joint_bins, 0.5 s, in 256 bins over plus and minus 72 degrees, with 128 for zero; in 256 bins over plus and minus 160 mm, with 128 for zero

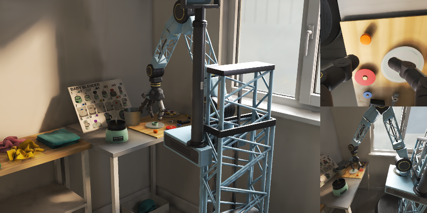R joints -9 21 -5 122 3 37 -6, 586 37 114, 0 0 -100, 99 12 0, 49, tips 0 -37 176, 30 124 157, 0 35 179, -30 122 159. Torso joints 441. Base. Camera -1301 1128 776, 83 -49 -27, -51 -86 0

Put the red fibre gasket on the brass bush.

143 136 125 130 133 118 121 83 128 128 128 128 128 128 128 128 128 128 128 128 128 128 128 128
